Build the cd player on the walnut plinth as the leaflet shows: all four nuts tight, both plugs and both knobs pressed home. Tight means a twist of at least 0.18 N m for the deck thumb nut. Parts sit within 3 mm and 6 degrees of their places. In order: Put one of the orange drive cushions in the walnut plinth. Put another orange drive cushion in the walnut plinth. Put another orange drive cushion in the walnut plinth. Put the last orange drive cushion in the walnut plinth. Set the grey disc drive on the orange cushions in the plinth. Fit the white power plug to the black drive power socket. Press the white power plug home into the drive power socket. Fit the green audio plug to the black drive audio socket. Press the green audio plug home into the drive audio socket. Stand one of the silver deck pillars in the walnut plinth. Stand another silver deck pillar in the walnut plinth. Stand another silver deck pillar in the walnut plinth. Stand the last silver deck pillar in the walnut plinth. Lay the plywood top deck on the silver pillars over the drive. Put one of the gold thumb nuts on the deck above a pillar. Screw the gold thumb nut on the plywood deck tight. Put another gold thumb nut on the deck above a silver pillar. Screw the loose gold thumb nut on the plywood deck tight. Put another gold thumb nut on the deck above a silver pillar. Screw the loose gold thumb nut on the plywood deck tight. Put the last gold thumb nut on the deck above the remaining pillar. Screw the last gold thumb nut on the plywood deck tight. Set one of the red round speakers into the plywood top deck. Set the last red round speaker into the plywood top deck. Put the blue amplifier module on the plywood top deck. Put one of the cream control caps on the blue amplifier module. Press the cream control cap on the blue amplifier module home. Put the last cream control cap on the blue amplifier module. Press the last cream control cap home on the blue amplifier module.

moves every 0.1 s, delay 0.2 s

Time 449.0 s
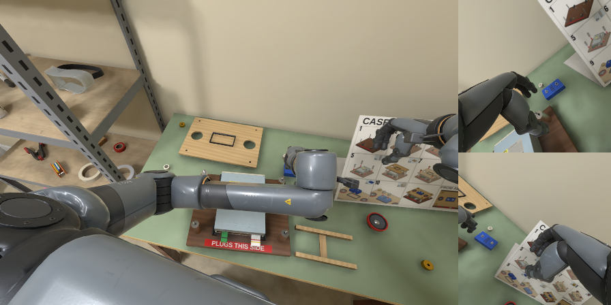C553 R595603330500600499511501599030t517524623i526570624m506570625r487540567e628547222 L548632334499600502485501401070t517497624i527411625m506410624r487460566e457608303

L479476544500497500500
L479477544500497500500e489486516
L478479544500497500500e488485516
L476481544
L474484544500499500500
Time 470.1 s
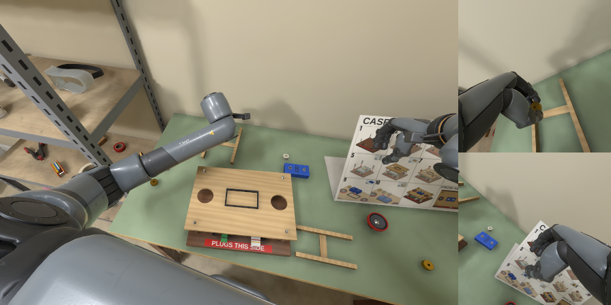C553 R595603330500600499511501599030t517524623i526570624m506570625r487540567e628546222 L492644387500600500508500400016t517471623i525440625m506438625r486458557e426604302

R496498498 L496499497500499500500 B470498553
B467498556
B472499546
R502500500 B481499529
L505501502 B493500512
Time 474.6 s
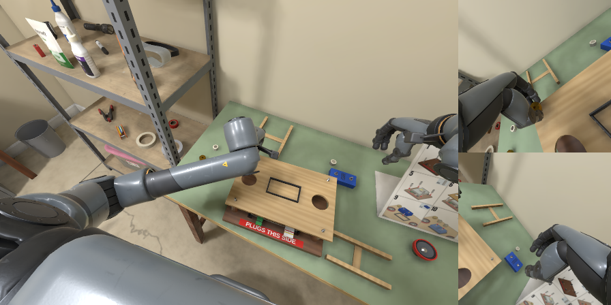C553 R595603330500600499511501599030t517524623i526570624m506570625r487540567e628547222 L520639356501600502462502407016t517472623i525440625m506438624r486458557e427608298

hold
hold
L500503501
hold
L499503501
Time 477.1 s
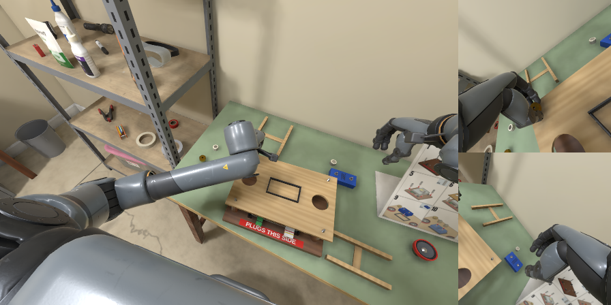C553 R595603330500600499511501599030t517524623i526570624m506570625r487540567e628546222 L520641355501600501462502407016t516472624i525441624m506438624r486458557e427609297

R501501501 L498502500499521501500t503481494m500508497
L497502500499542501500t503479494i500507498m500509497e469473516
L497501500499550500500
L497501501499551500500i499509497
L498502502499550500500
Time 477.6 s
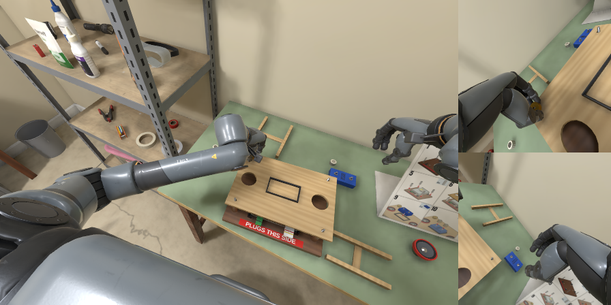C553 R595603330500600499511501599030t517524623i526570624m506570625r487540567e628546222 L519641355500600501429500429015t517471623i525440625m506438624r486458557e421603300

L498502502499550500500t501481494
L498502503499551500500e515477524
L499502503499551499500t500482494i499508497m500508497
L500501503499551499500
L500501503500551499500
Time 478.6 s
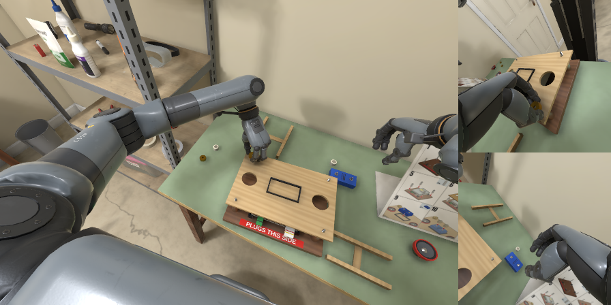C553 R595603330500600499511501599030t517524623i526570624m506570625r487540567e628547222 L518642355500600500453500588015t518471623i525439625m506438624r486458557e440582324

R502501500 L505500501500547500500e542481505
L505500500500530500500e525483504
L505500500500512500500
hold
hold
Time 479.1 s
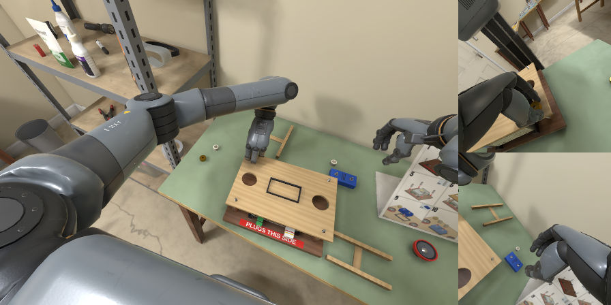C553 R596603330500600499511501599030t517524623i526570624m506570625r487540567e628546222 L518642355500600500524500597015t518471623i525439625m506438624r486458557e461575327

L504500500t498486496i500508498m500507498
L504499501t499495499i500503499m500503499
Lt500501500i500499500m500499500
L503499501500496499500t500502500i500499500
L502498500501477499500t500502500i500499500m500499500
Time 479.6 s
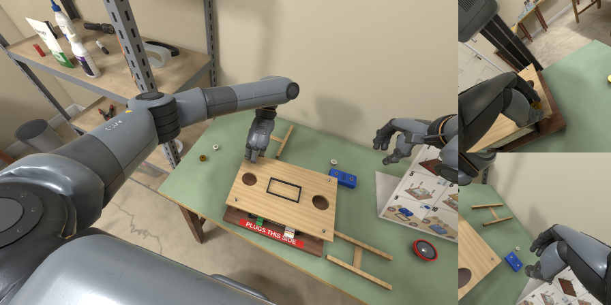C553 R596603330500600499511501599030t517524623i526570624m506570625r487540567e628546222 L518641356499600500525500597017t518471623i525438626m506437625r486458557e462574327

R500500501 L500497500501457500500t500503500i500499499m500498499
L499497501500447500500t500505500i500496499m500495500r500501501e453506499
L498498500500445500500t499504500i501494499m500495500r500501505
L498499500500445500500t499502500i501495499r500502506
R500500500 L499500499500445499500t499500500i500498499r500502506
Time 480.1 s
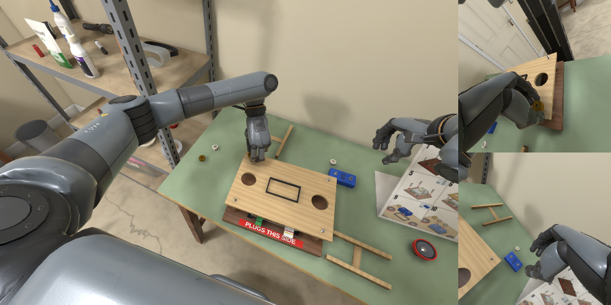C553 R595603330500600499511501599030t517524623i526570624m506570625r487540567e628546222 L518641356499600501462499593026t518475623i525433625m506433624r487458557e448576327

L500500499500445499500i500501500r500501505e449501484
L500500499500445500500r500500504
L500500498500448500500e463503481
L500500498501451499500e474518477
L501500498501452499500
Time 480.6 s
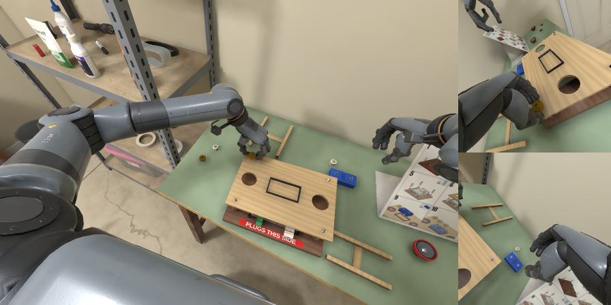C553 R595603330500600499511501599030t517524623i526570624m506570625r487540567e628547222 L518640355498600500401498517029t517476623i526430625m506430625r487460566e422578320

L501500498501452499500
L502499499501451500500
L502500500501448500500
L501502500501446500500
L501504500501445501500
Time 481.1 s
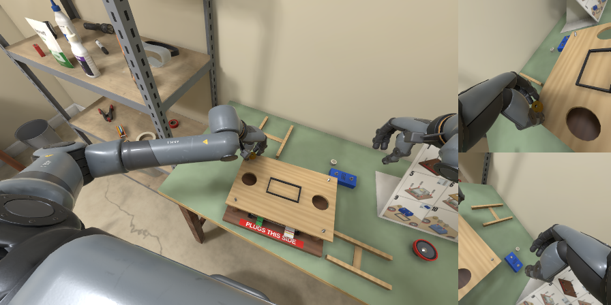C553 R595603330500600499511501599030t517524623i526570624m506570625r487540567e628547222 L519640355500600499426499433029t517476623i526430625m506430625r487460566e415591308

L501503499501454501500
L501501499502476501500
hold
hold
hold
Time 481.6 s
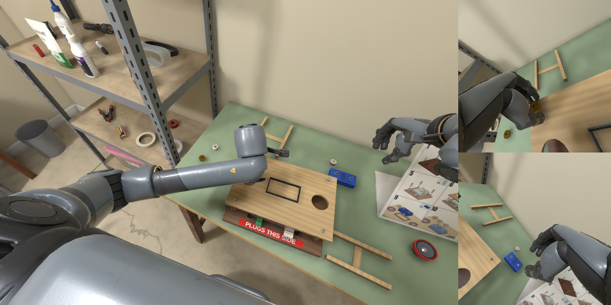C553 R595603330500600499511501599030t517524623i526570624m506570625r487540567e627546222 L519642355500600500489500401029t517476623i526430625m506430625r487460566e429606302

Lt499495500i500505500m500505500
hold
Li499505500m500505500
Lt500496500i500505500m500505500
Lt500496500m500501500
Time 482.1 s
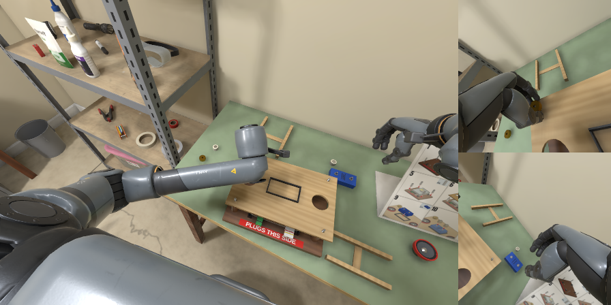C553 R595603330500600499511501599030t517524623i526570624m506570625r487540567e628547222 L519642355500600501489501401021t517472623i525434625m506434625r487460566e430606302

Lt501497499i500502499m500502499
Lt501490497i500505498m500505497r500500498
Lt501487496i500506498m500507497r500500497
L499500500500510500500
L498500500499532500500i499507498m500508497r500500497
L498501501499548500500r500500497
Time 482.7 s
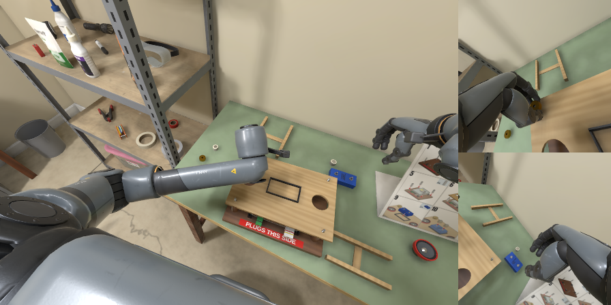C553 R595603330500600499511501599030t517524623i526570624m506570625r487540567e628547222 L519642355500600500487500401017t517470623i525437624m506436624r487460564e430606302

L498501501500554499500t501486496i499508498e465464514
L498500501500554499500t501484495m500508497r500500497
L498500501499551499500t501482494i499509497m500509496
L498501502499548500500m500509497r500499497
L498501502499546500500
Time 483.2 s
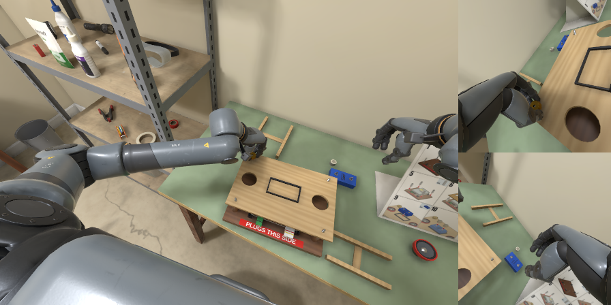C553 R595603330500600499511501599030t517524623i526570624m506570625r487540567e628547222 L519642355499600500414500448016t517470623i525437625m506436624r487460560e415592308

L498500503499546499500r500499498
L499500503499549499500
L500500503499553499500
L500500502499555500500t500483495m500510496r500499499
L501500502500555500500
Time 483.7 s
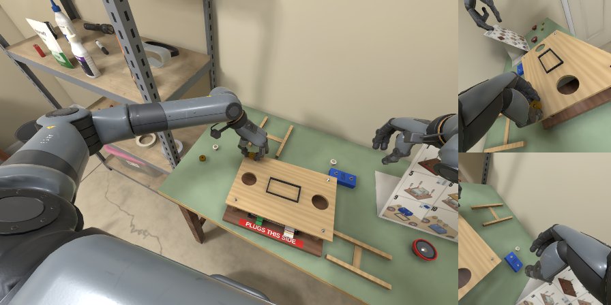C553 R595603330500600499511501599030t517524623i526570624m506570625r487540567e628547222 L518642355500600500406500534016t517469623i525437624m506436624r487459557e421578319

L501500502500555500500
L501500501500556500500
R501500499 L502500501500556500500
L503499501499555501500
L502499500500539501500
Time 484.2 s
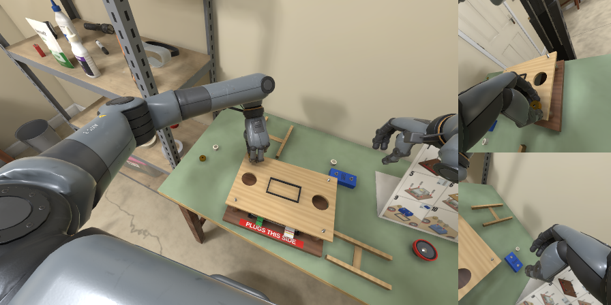C553 R595603330500600499511501599030t517524623i526570624m506570625r487540567e628547222 L518642356501600501480500598016t517469623i525437624m506436624r486458557e447577327

L502499500500517501500
hold
hold
Lt500485495i499509497m500509496
L501498500t500493498i500504499m500504499
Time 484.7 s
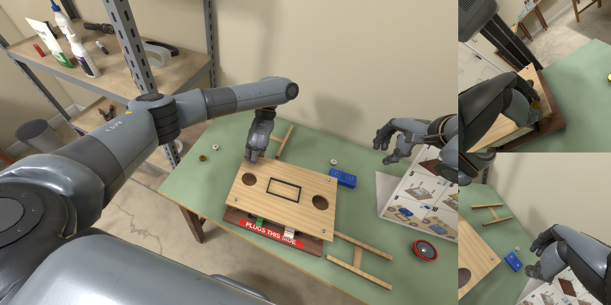C553 R596603330500600499511501599030t517524623i526570624m506570625r487540567e628546222 L518642356500600500525500597016t517469623i525437624m506436624r486458557e462575327

Lt500501500i500499500m500499500
R500500500 L501498500500497500500t500501500i500499500
L501496500501478500500t500502500i500498500m500498500e483499503
R499500500 L499496500501457500500t500502500i500498500m500498500e463502503
L498497500500446500500t500503500i500497500m500496500e451506499
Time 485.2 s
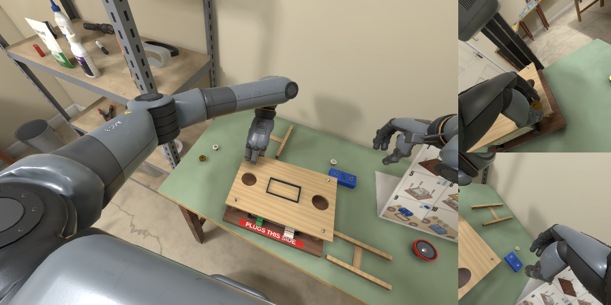C553 R595603330500600499511501599030t517524623i526570624m506570625r487540567e628546222 L519642356500600500519500598020t517471623i525435625m506434625r486458557e461575327

L498499500500444500500
L499500499500445500500t500502500r500500501
L499500499500445500500t500502500r500501505
L500500499500444499500r500502506e448500484
L499501499500444500500r500502506
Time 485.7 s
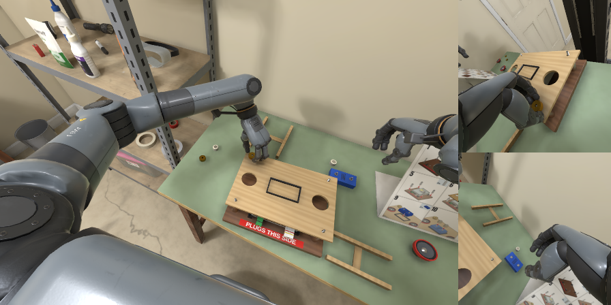C553 R595603330500600499511501599030t517524623i526570624m506570625r487540567e628546222 L518641355499600501429499570027t517474623i525431625m506430625r487458557e437578325

L499501498500447500500r500501505e463505480
L501500497501450499500i500499500e474527472
L502499498501450499500e485539469
L501499499501449499500r500500501
L501500500501448500500r500500501
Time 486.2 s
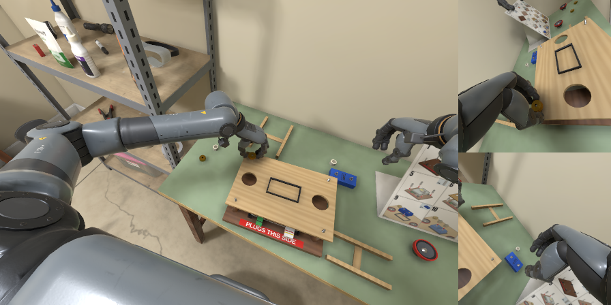C553 R595603330500600499511501599030t517524623i526570624m506570625r487540567e628546222 L518641355499600500402499480028t517475623i526431625m506430625r487460565e416582314

L502501500501446500500
L502502500501445500500r500500501
L501504500501445501500
L501504499501458501500
L501501499501480501500
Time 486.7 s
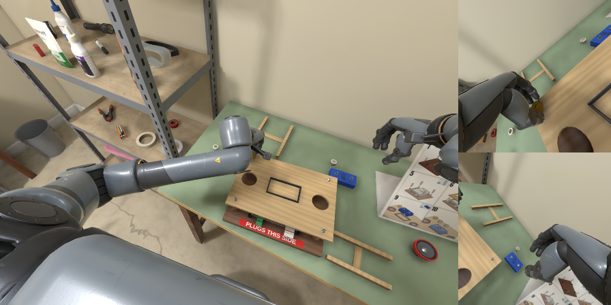C553 R595603330500600499511501599030t517524623i526570624m506570625r487540567e628546222 L519641355501600499462499407028t517475623i526430625m506430625r487460566e422602302

L500500500501495501500
L499500500
Li500501500m500501500
Lt500496501i499506500m500505500
R501500500
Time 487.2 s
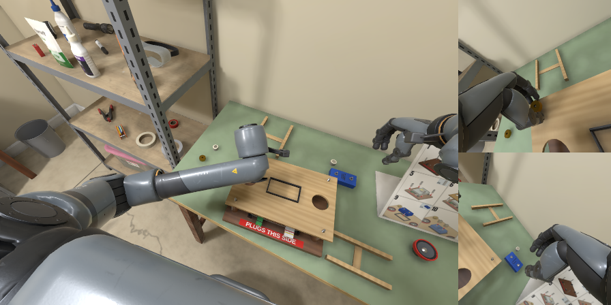C553 R595603330500600499511501599030t517524623i526570624m506570625r487540567e628546222 L519642355500600500489500401028t517475623i526430625m506430625r487460567e431608300

Lt500496500i499506500m500506500
Lt500494500i500504500m500505500
Lt500495499i500504499m500503499
Lt501488496i499507497m500505497r500500497
Lt501481493i499510496m500508495
